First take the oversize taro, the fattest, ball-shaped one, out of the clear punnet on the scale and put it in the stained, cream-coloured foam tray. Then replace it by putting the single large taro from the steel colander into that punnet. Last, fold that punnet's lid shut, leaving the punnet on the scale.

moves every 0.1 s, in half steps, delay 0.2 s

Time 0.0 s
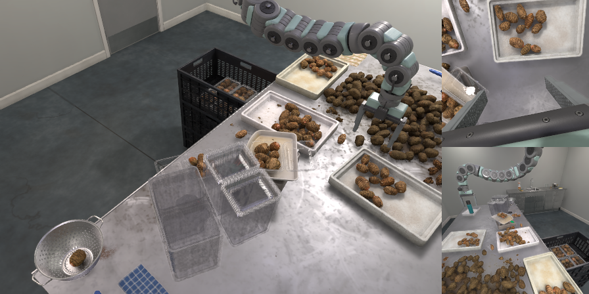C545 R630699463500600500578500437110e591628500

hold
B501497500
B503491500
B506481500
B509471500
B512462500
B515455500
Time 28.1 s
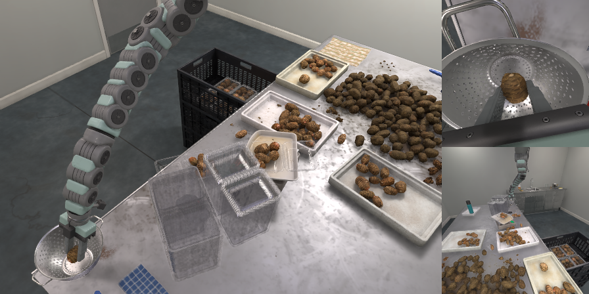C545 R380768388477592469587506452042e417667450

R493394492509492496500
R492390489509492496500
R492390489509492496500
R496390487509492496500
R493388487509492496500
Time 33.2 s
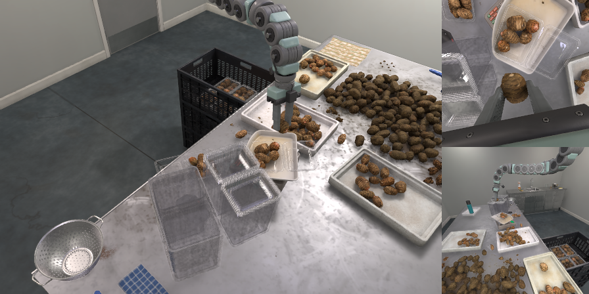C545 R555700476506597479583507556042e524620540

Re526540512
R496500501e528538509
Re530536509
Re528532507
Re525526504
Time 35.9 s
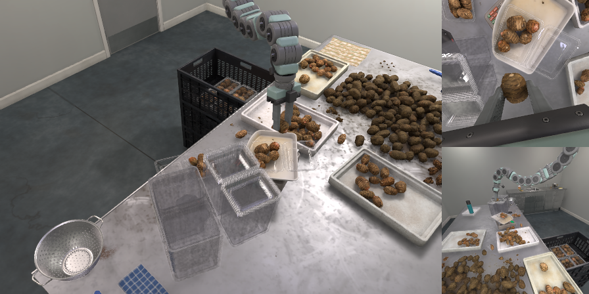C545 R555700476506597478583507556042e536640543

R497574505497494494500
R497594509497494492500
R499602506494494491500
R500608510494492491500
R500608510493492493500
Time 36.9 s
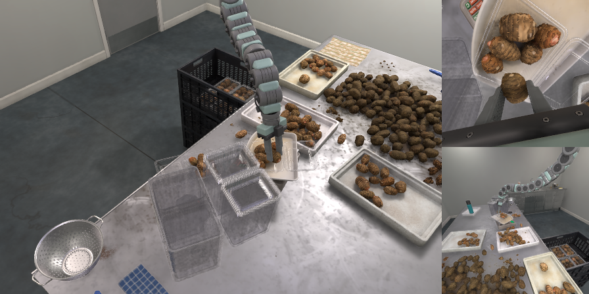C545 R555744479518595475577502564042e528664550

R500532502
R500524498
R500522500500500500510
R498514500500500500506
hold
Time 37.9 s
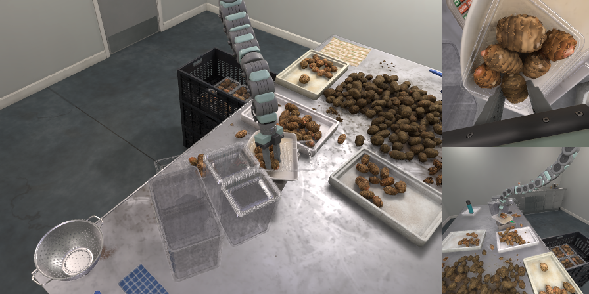C545 R555754479520594474576502565042e525667550

hold
hold
hold
hold
hold
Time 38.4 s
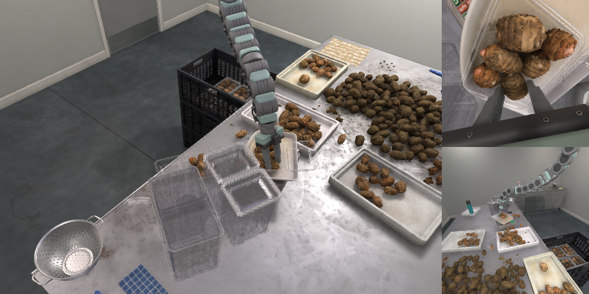C545 R555754479520594474576502565044e525668550

hold
R498494502
R498480502
R500456502
R503440506500502500460
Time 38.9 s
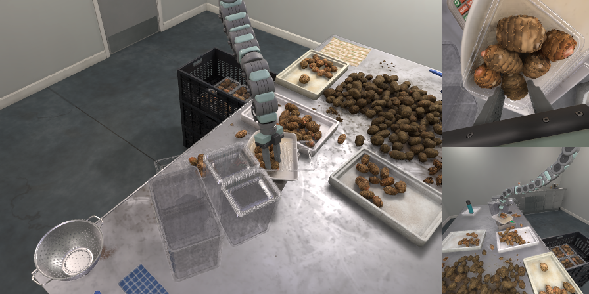C545 R554753480520594474576501565045e525668550

R515446518496506499460
R534458533491508497460
R555478551487512496500
R570490565481518495500
R578498576479522493460
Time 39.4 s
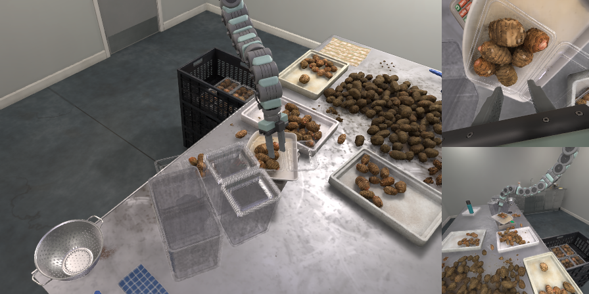C545 R557741483520593471578503562048e530670559

R578498578478522492500
R576496576476522492500
R576496576476522492500
R569498573479520493500
R561496561483516495500
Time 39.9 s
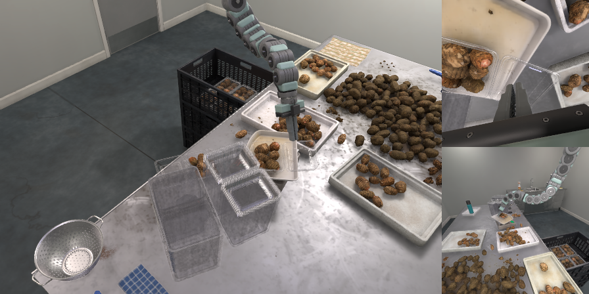C545 R578739503519584449589507545000e546683589

R546498545487512496500e536504569
R528496524491508497500
R514498512496504499500
hold
hold
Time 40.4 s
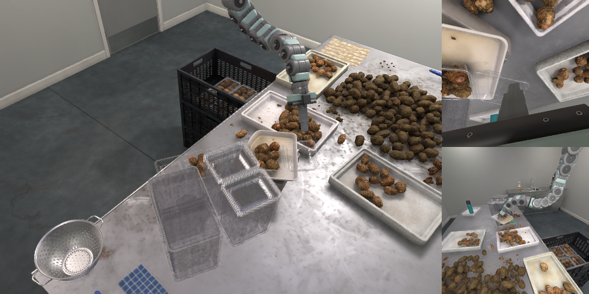C545 R590738515515577438594508533000e556686611

hold
hold
R502512500496500501500
R504528499492500501500
R506554499488502502500
R509572492486502502500
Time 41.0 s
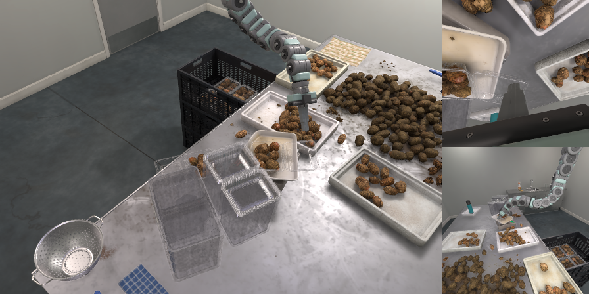C545 R590739515515577437594509533000e556686612

R512574476488502500500
R513564459492500499500
R509550446
R504542451
R500514464
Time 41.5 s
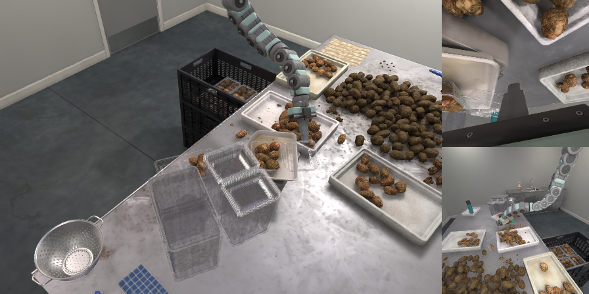C545 R593755510513570429594514530000e554693608

R497486480
R489458494
R481438495500500500500
R469430495
R461432495500500500500
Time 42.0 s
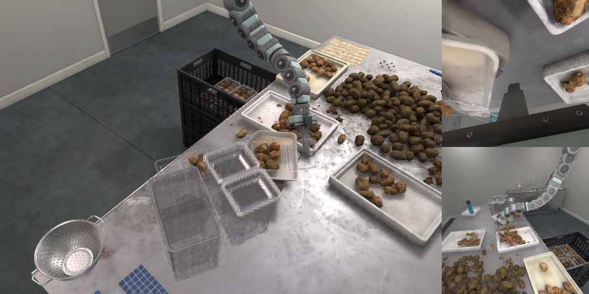C545 R592756503513570430594514531000e554692600

R448438493504500501500
R440444492506500501500
R434452491508500501500
R432456491510500500500
R429460490510500500500
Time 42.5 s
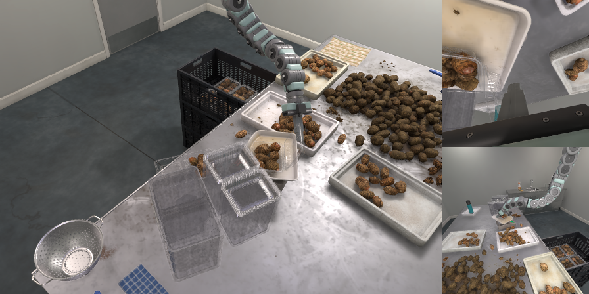C545 R581740502513572431594513532000e551688604

R428470494512500500500
R424490497512500500500
R422510495514498500500
R426528496518498499500
R436534495522498498500
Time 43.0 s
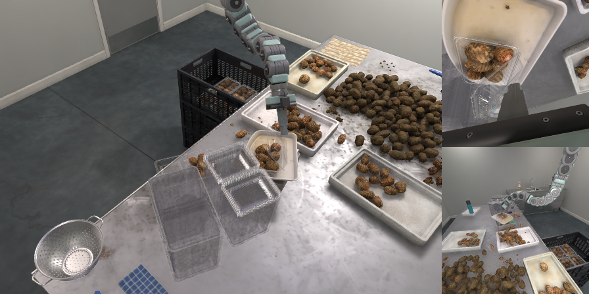C545 R563732500515578439594509533000e542686599

R453536500524498498500
R467530497518498497500
R482526499512498498500
R492528501
R498524502
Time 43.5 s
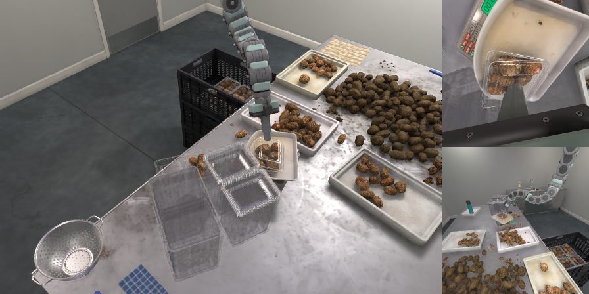C545 R549739500517586452593502536000e531685589

R500520502
R500514500
hold
hold
R500504502500500500540
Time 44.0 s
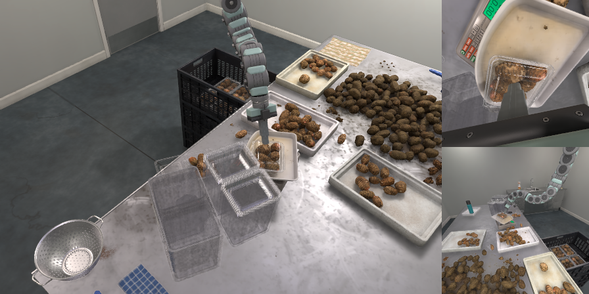C545 R548743500518587455593500537000e530686588

R500492502500500500540
R500472502500500500540
R500448498500500500540
R502428498500500500540e516468489
R502416498500500500540
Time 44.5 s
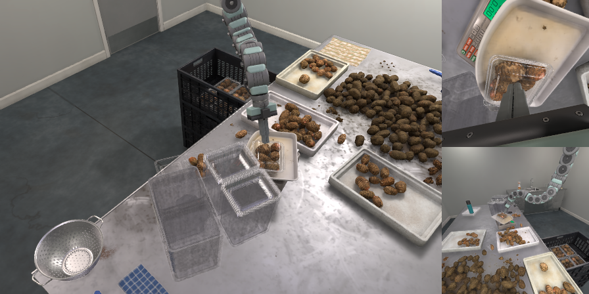C545 R548741500518588455593500537005e530685587

R502418500500500500540
R500432500500500502540
R502450500500500500540
R502468498502502500540
R500486498502500500540
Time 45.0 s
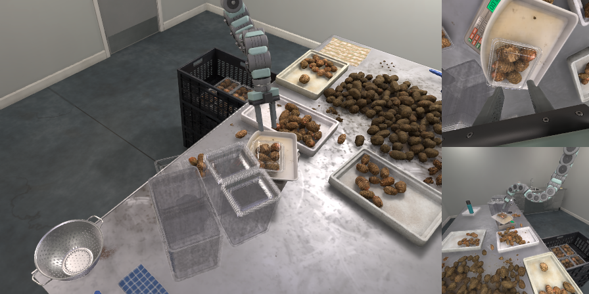C545 R548722500518587455593500537050e533677585

R502492498500500500540
R500498500500500500533
hold
hold
hold
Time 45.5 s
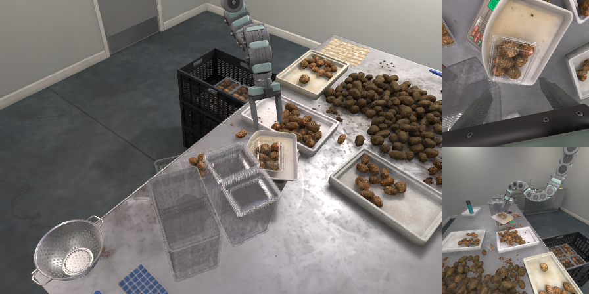C545 R548718500518588455593500536090e534675583

hold
hold
hold
hold
hold
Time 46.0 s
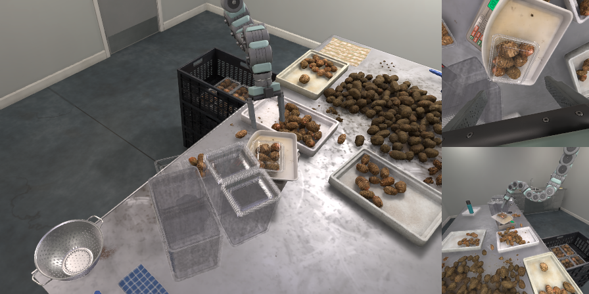C545 R548718500518588455593500536110e534675583

hold
hold
hold
hold
hold
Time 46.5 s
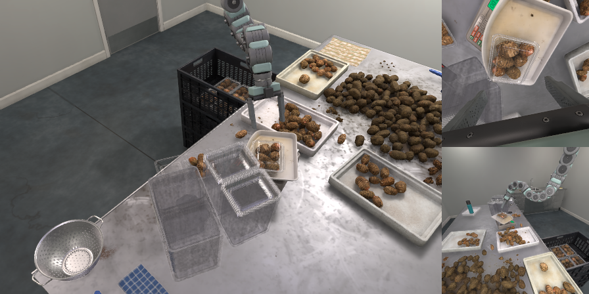C545 R548718500518588455593500536110e534675583

done
